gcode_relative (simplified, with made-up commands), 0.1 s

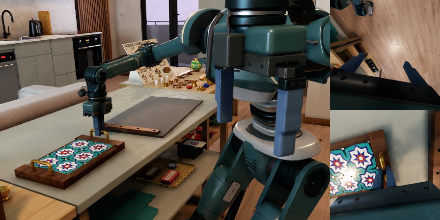R 410 -358 58, 2 -2 -100, -73 -68 0, 9. L 357 472 338, 0 0 -100, 0 100 0, 110. Base. Camera 589 792 479, -34 -89 -29, -93 36 -3

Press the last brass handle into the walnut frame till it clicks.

T1 G91 G1 X0.0 Y0.0 Z0.0 A0.0 B0.0 C0.0 S0.1
